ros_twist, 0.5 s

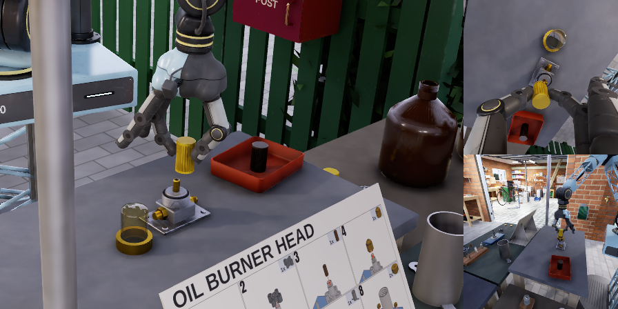R 481 169 146, -3 -2 -100, -81 -58 4, 24, tips 0 -25 175, 30 102 174, 0 22 177, -30 94 176. Camera 1458 -407 688, -74 51 -44, 54 84 7

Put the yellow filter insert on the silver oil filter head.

twist: {linear: {x: -0.027, y: -0.009, z: -0.028}, angular: {x: 0.00, y: 0.00, z: 0.14}}
gripper: {position: 0.009}
thumb: {thumb_x: 0.000, thumb_y: 0.000, thumb_z: 0.000}
index: {index_x: 0.000, index_y: 0.000, index_z: 0.000}
middle: {middle_x: 0.000, middle_y: 0.000, middle_z: 0.000}
ring: {ring_x: 0.000, ring_y: 0.000, ring_z: 0.000}
